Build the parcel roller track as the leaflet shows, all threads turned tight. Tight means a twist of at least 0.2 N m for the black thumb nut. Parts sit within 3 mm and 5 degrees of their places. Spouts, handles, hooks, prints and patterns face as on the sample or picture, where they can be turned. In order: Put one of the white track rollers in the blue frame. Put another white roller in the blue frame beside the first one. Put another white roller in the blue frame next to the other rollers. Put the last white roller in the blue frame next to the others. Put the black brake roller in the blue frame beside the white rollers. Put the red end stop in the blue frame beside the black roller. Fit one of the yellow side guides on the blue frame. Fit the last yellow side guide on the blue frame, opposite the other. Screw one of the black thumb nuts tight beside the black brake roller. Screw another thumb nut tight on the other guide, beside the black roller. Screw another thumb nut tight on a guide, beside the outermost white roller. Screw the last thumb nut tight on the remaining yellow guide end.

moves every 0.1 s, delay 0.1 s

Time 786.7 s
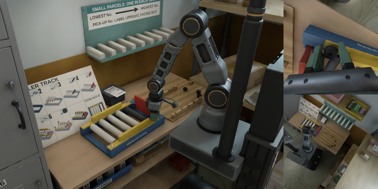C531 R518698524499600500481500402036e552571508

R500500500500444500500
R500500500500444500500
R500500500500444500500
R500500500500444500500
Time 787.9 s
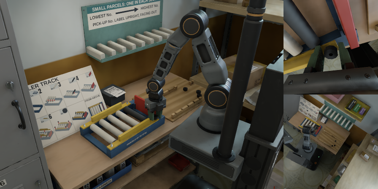C531 R518697524500600500581500559036e552571508

R500500500500444500500
R500500500501444500500
R500500500501444500500
R501500500500444500500
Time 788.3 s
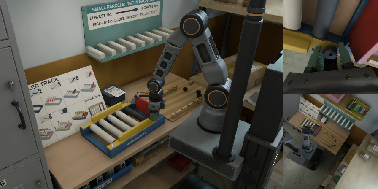C531 R518697524500600501513499599036e552571508

R500500500500444500500
R500500500500444500500
R500499500500444500500
R500499500500444500500
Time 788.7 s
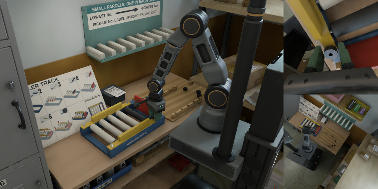C531 R518697524499600500437499578036e552571508

R500500500500444500500
R500500500500444500500
R500500500500444500500
R500500500501444500500
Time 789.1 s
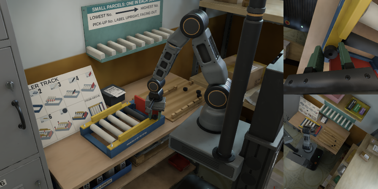C531 R518697524500600500400500509036e552571508

R500500500501444500500
R500500500500447500493
R500500500500460500500
R500500500500475500500
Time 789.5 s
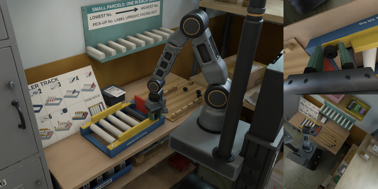C531 R518697524500600500422500437036e552571507

R500500500500488500493
R500500500500496500493
hold
R500500500500500500493
